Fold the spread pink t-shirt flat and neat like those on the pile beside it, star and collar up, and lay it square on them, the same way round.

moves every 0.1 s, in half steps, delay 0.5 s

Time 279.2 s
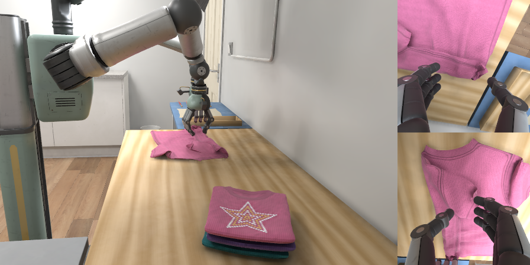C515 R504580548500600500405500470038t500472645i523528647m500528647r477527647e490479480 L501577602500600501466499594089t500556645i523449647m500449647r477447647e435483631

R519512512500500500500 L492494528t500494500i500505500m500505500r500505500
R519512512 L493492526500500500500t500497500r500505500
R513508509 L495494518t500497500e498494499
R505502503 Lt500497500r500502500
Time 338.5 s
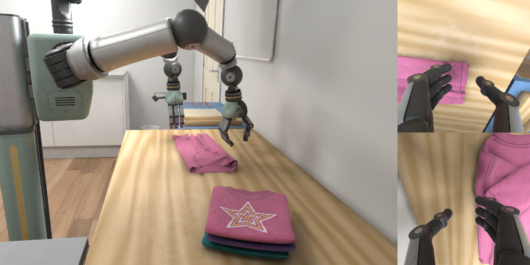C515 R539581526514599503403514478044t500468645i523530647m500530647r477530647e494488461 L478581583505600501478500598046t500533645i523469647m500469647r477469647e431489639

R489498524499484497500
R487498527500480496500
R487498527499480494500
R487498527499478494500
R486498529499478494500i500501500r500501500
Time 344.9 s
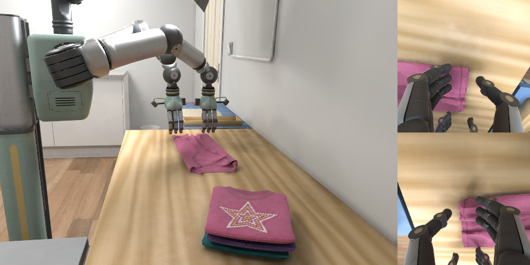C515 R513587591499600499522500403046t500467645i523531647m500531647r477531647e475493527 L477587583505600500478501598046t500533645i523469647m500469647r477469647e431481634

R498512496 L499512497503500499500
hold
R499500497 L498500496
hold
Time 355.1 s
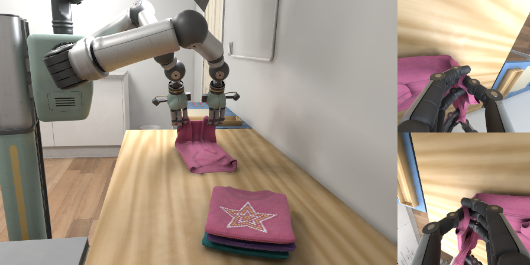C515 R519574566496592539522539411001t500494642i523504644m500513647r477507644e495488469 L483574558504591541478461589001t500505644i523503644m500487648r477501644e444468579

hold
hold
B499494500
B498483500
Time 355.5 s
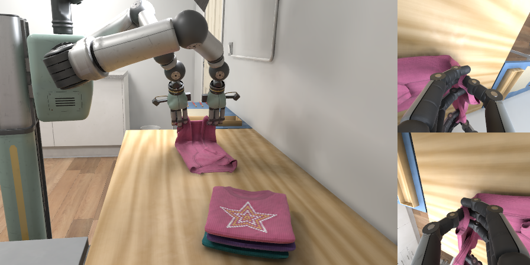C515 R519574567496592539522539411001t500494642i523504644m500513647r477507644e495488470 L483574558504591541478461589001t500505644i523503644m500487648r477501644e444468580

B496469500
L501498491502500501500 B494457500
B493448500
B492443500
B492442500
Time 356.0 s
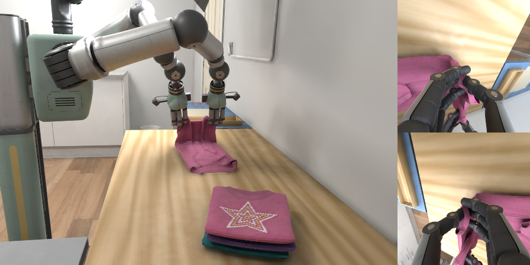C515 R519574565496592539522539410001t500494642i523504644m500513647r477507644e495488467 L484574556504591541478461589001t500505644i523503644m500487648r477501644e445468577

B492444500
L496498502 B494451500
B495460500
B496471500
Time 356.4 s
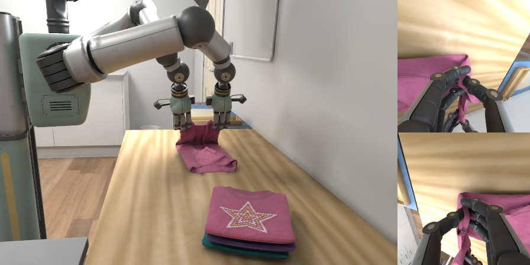C515 R524574542496592539522539411001t500494642i523504644m500513647r477507644e500488446 L489574534504591542478460589000t500505644i523503644m500487648r477501644e449468555

B498485500
hold
hold
hold
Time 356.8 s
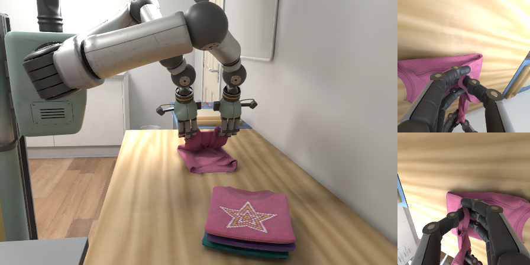C515 R529574520496592540522539411001t500494642i523504644m500513647r477507644e505488424 L494574512504591542478460589000t500505644i523503644m500487648r477501644e454468534

R498498496
hold
hold
hold
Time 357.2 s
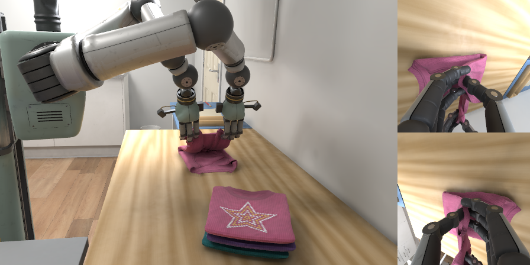C515 R530574518496592539522539411001t500494642i523504644m500513647r477507644e506488421 L495574509504591541478460589000t500505644i523503644m500487648r477501644e455468530

hold
hold
R498500499 L498500499
R501508491497500501500 L501508491497500501500
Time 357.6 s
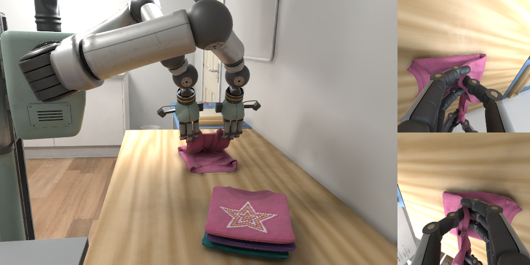C515 R530574517496592539522539411001t500494642i523504644m500513647r477507644e506488420 L495574508504591542478460589000t500505644i523503644m500487648r477501644e455468530

R505516484494500501500 L504516486494500501500
R507518481493500503500 L505520484492500502500
R507518481493500503500 L505520484492500502500
R505520482492500502500 L505518484492502502500
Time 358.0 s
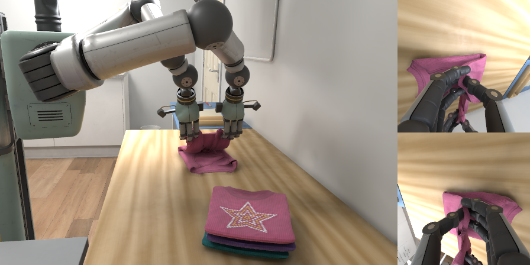C515 R530574517496592539522539411001t500494642i523504644m500513647r477507644e506488420 L495574509504591541478460589000t500505644i523503644m500487648r477501644e455468530

R505520482492500502500 L504520483492502502500
R504516483493500500500r500498500 L504518486492500502500
R501516487493500500500 L503516488492500502500
R502516489493500500500m500492497 L499514490494498501500
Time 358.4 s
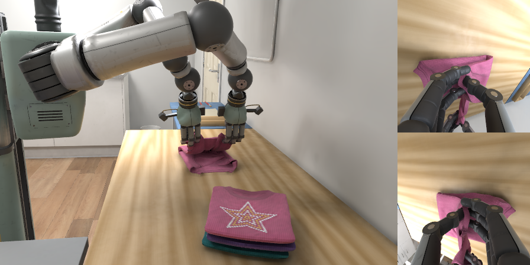C515 R532578513494593535521536409001t500494642i523504644m500513647r477507644e506489421 L496578505502593537478465591000t500505644i523503644m500487648r477501644e457471530

R502516489493500500500 L499514490494498501500
R500516488493500500500 L500516488493500500500
R500514488 L501516491493500500500
R499508494498500499500 L499508494
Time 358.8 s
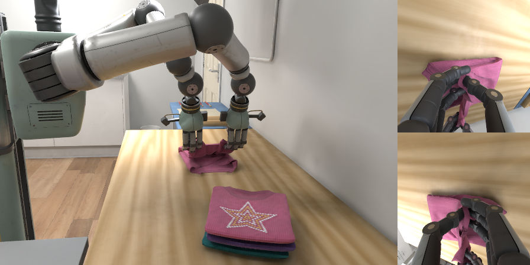C515 R533583509493595529521530407001t500494642i523504644m500513647r477506645e506490422 L498583501501595531480470593000t500505644i523503644m500487648r477501644e459475531

R498500499498500499500
hold
hold
hold
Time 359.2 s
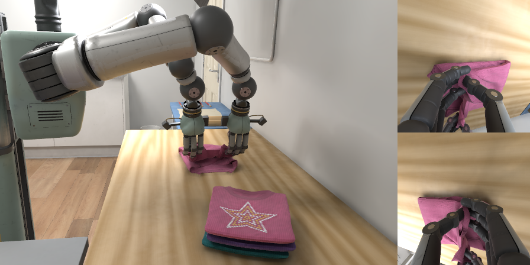C515 R534587506493596525521526406001t500494642i523504644m500513647r477506645e507491424 L498587499500596526479474594000t500505644i523503644m500487648r477501644e461478532

hold
hold
R498498499 L498498499
R498498496498500499500t500503499i500501501m500494498r500501500 L498498499497500501500t500493496i500498500m500510496r500499500
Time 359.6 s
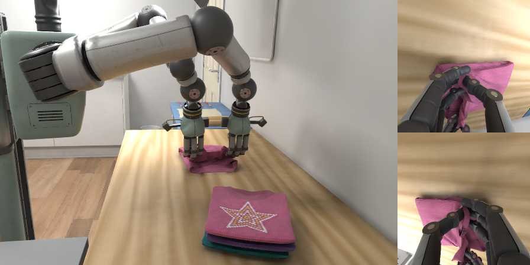C515 R534587506493597525521526406001t500494642i523504644m500513647r477506645e507491424 L498587498500596526479474594000t500505644i523503644m500487648r477501644e461478532

R499498494t500495502i500507502m500499499r500506501 L499498497t500501499i500491502m500505498r500493502
R499498494496500500500t500493503i500508502m500499500r500506502 L498498496496500500500t500503501i500490503m500506499r500492503
R499498490493502500500t500488503i500510502m500503500r500508502 L498500492494500498500t500507501i500488502m500502499r500489502
R500498488489502498500t500492502i500504501m500501500r500503501 L500500488491500496500t500505501i500494501m500504499r500495501
R501500487488500497500t500493501i500505500m500504500r500505500 L503500485488500497500t500508500i500494500m500499498r500494500
R500500486488498497500t500498500i500502500m500501500r500502500 L503500485488500497500t500503500i500498500m500500499r500498500
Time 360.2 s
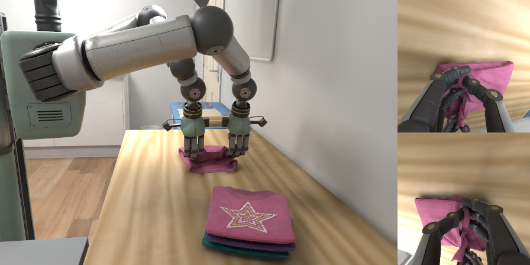C515 R534587506493597524521525406002t500493642i523506645m500513647r477508645e507490424 L498586498499597525479475595001t500506644i523501644m500487648r477499645e461478532

R501500484488500497500t500496500i500505500m500504500r500505500 L501500484488500497500t500504500i500495500m500496500r500496500
R501500484488500497500t500499500i500502500m500501500r500502500 L501500484488500497500t500501500i500497500
R500500486488500497500t500496500i500504500m500504500r500504500 L501500487488500497500t500504500i500494500m500494501r500495500
R501500487488500497500t500498500i500501500m500502500r500501500 L500500488488500497500t500501500i500498500m500498500r500498500
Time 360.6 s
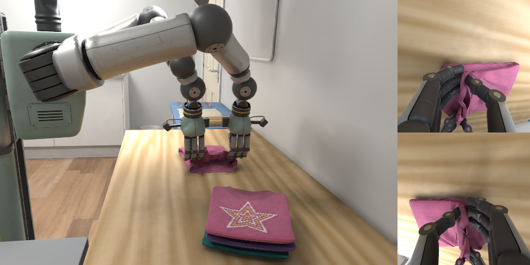C515 R535587503494598517521518404013t500484645i523514646m500514647r477514647e506489427 L499587495501598519479482596004t500512645i523491646m500490646r477490647e461479535

R500500488488500497500t500495500i500504500m500505500r500504500 L500500488488500497500t500504500i500496500m500495500r500496500e499502521
R499498490488500497500t500499500i500501500m500501500r500501500 L500500488488500497500t500502500i500499500m500498500r500498500
R500498488488500497500t500496500i500504500m500504500r500504500 L500500488488500497500t500505500i500495500m500495500r500495500
R500500488488500497500t500493500i500507500m500506500r500507500 L500500488488500497500t500507500i500493500m500493500r500493500
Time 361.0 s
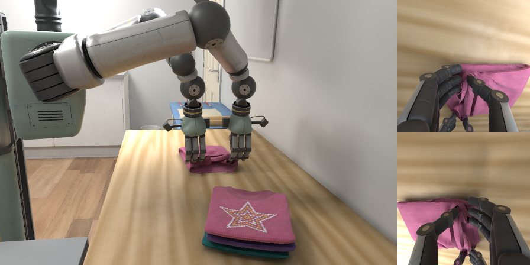C515 R536587499496600509522509403018t500481645i523518646m500517647r477518647e505487430 L500587491503599510479491597011t500516645i523486646m500486646r477486647e461480540

Rt500490500i500510500m500510500r500510500 Lt500510500i500490500m500490500r500490500
R498498499t500489500i500511500m500510500r500510500 Lt500512500i500489500m500489500r500489500
Rr500507500 Lt500511500i500490500m500490500r500490500
Ri500504500m500504500 Li500493500r500493500
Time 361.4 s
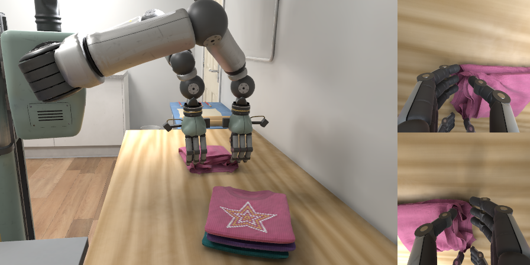C515 R536587496498600500522500402025t500478645i523520646m500521647r477520647e504486435 L500588488505600501479500598018t500519645i523483646m500482647r477483647e461481544

hold
hold
hold
R500502493498500499500i500501500m500501500r500501500 L500502493498500499500t500501500i500499500m500499500r500499500
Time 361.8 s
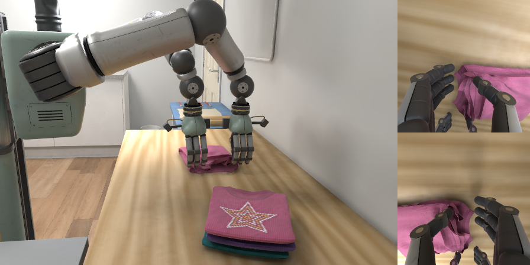C515 R537587495499600496521497402047t500467645i523532647m500532647r477532647e504485437 L501588487506600498478503598044t500532645i523470646m500469647r477470647e461481546

R501506484496500500500t500499500i500502500m500502500r500502500 L501504484496500500500t500502500i500498500m500498500r500498500
R500506481494500498500 L503506481494500498500
R502504482t500499500 L502504482
R502502482t500499500 L501502484498500499500
R503500481498502499500 L502502482
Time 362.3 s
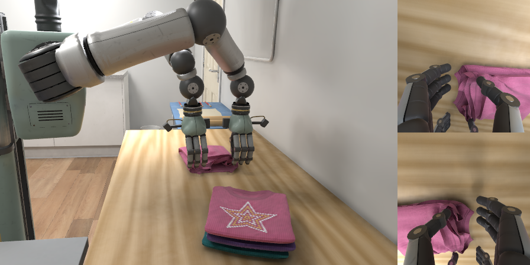C515 R537587495499600496522497402050t500465645i523533647m500533647r477533647e504485437 L501588487506600498478503598049t500534645i523467646m500467647r477467647e461481546

R503500481 L503502481
R503500481t500499500i500501500m500501500r500501500 L503500481t500501500i500499500m500499500r500499500
R501500479 L502498482
R501500479t500498500 L502498482t500501500
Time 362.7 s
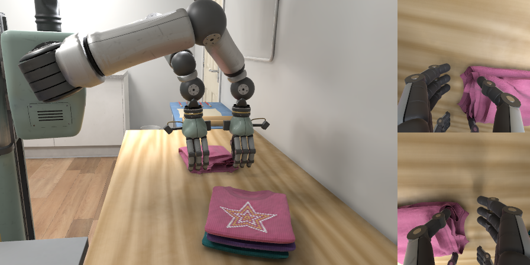C515 R537589491500600493522493403052t500465645i523534647m500534647r477534647e504486435 L502589483506600495478507597052t500536645i523466646m500466647r477466647e462483545

R502500482i500501500m500501500r500501500 L503500481t500501500i500499500m500499500r500499500
R501498484r500502500 L502498482t500502500i500498500m500498500r500498500
R500486493502500501500t500497500i500503500m500503500r500503500 L500486493t500503500i500497500m500497500r500497500
R498472503t500499500i500502500m500502500r500502500 L497474505503500499500t500502500i500498500m500499500r500499500
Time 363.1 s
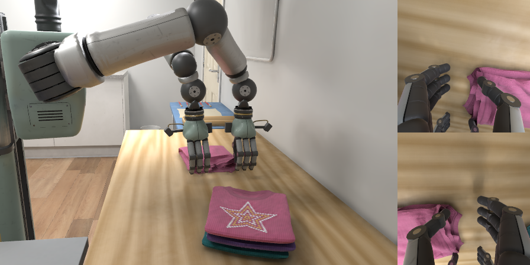C515 R539590486500600493521493402053t500464645i523535646m500535647r477535647e504485432 L503589478506600494478507597053t500536645i523465646m500465646r477465647e463484541

R495466508504500500500t500496500i500504500m500504500r500503500 L495468511504500500500t500504500i500497500m500497500r500497500e490474494
R492468512504500500500t500498500i500501500m500502500r500501500 L492470512504500500500t500502500i500499500m500498500r500498500e490476494
R494482517504500500500t500496500i500504500m500504500r500504500 L492482516504500500500t500504500i500496500m500496500r500496500
R493494526t500498500i500501500m500501500r500502500 L492494523t500501500i500498500m500498500r500498500
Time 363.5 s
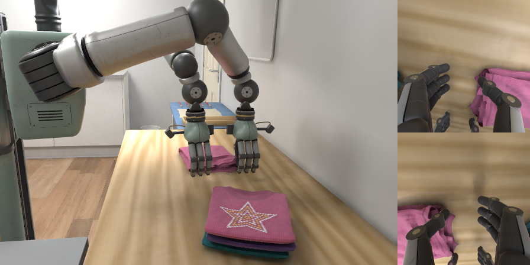C515 R539589483500600493521493402055t500463645i523535646m500535647r477536647e504485429 L504589475506600495478507597055t500537645i523464646m500464646r477464647e463485538

R491500530502500501500t500496500i500504500m500503500r500504500 L493500529502500501500t500504500i500496500m500496500r500497500
R491502530502498501500t500498500i500501500m500501500r500501500 L492500531502500501500t500502500i500499500m500499500r500499500
R489502528t500496500i500504500m500504500r500503500 L491500530t500504500i500497500m500497500r500497500
R490500527503500499500t500498500i500502500m500502500r500501500 L490500527503500499500t500502500i500499500m500499500r500498500
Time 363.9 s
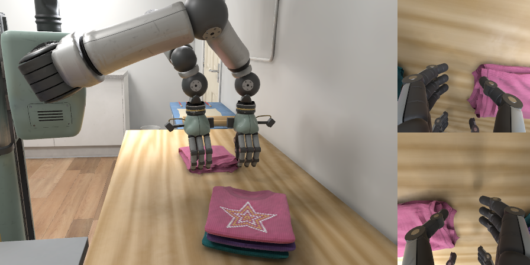C515 R539583485499600496521496402060t500460645i523538646m500538647r477538647e504482428 L503583477506600497479504598060t500540645i523462646m500462646r477462646e461480538

R492498528t500496500i500504500m500504500r500504500 L490500527t500504500i500496500m500496500r500496500
R491500525502500501500 L491500525502500501500t500503500m500497500
R492500516502500501500t500498500 L494500517502500501500
hold
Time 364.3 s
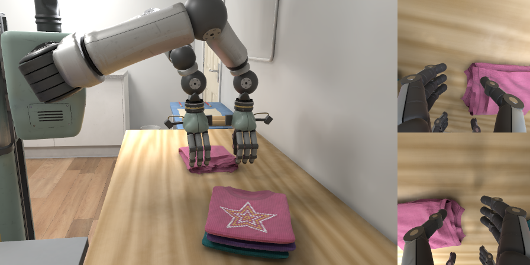C515 R537584491499600497522498402066t500457645i523541646m500541647r477541647e504483432 L502583483505600499478502598066t500543645i523459646m500459646r477459646e461479542

hold
R498498499
L497500501
R499506502 L497506501502498501500
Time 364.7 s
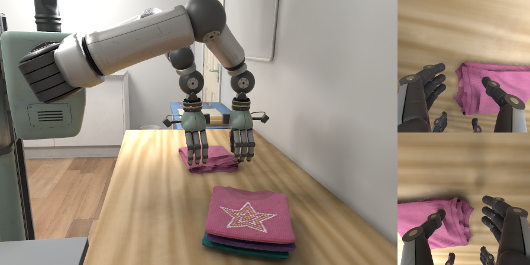C515 R536584496498600499521499402072t500454645i523544646m500544647r477544647e503484435 L500584489505600500478501598072t500546645i523456646m500456646r477456647e460479546

R499514502503498499500t500499500i500501500m500501500r500501500 L498514499503498502500t500501500m500499500r500499500
R500518500504498500500 L501518498
R500518500504498500500 L501518498503498502500i500499500
R502518501504498500500t500499500 L498518499503498502500t500501500m500499500
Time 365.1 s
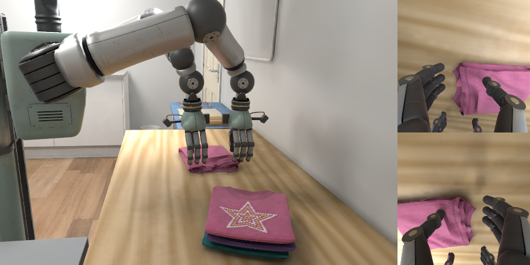C515 R536584497498600499521500402073t500454645i523545646m500545647r477545647e503484435 L500584489505600501479500598073t500546645i523455646m500455646r477455646e460479545

R499518502i500501500m500501500r500501500 L498518499r500499500
R499516502504500500500t500499500 L497518501504498500500
R499516502 L497516501
R500508500503498499500 L498510499502500501500
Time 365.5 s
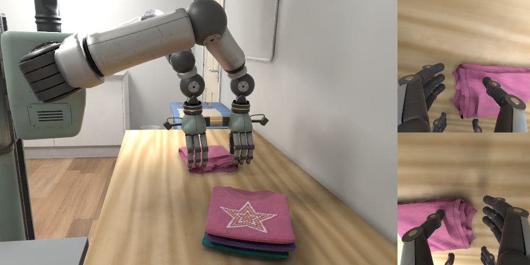C515 R536588497498600502523502403074t500453645i523545646m500545647r477545647e504487434 L501588488503600503477498597074t500547645i523455646m500455646r477455646e462481543

hold
R497498501500500500500
hold
hold
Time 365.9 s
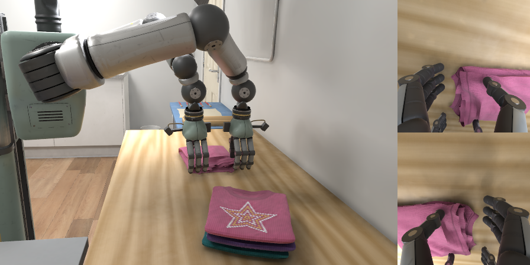C515 R537591497497600504523505403075t500453645i523546646m500546647r477546647e506489433 L500592488503600506476495597075t500547645i523455646m500454646r477454646e463484540

hold
R497502501 L497500501
R497504501 L497504501
R499506502 L497506501
R499506502 L499504502
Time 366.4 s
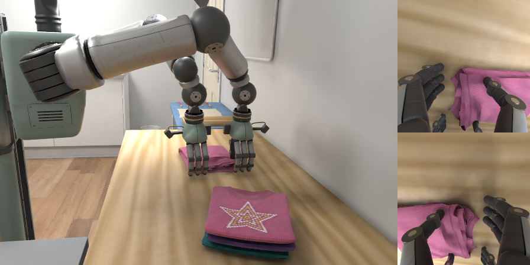C515 R537592497497600505524506403075t500453645i523546646m500546647r477546647e506490432 L501592488502600506476495597075t500547645i523455646m500454646r477454646e463484540

R497506501 L499504502
R497506501t500499500 L497504501
R497506501 L497506501t500501500
R497506501 L498506503
L498506503i500499501
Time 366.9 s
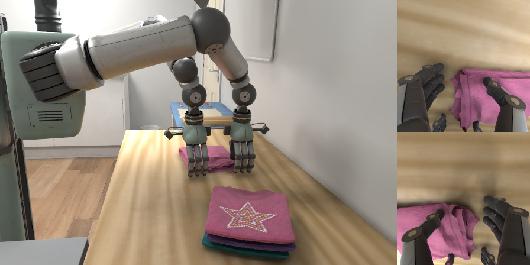C515 R537594497497600505524506403076t500453645i523546646m500546647r477546647e506491433 L501594488502600506476495597075t500547645i523455646m500454646r477454646e463485539

Li500499501
Li500499501
hold
hold
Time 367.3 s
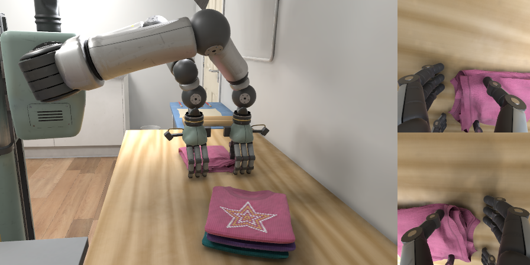C515 R537594497497600505524506403076t500452645i523546646m500546647r477546647e506491433 L501594488502600506476495597075t500548645i523455646m500454646r477454646e464486540

Li500498501
hold
Rt500499500m500501500
hold
Ri500501501
Lt500501500
hold
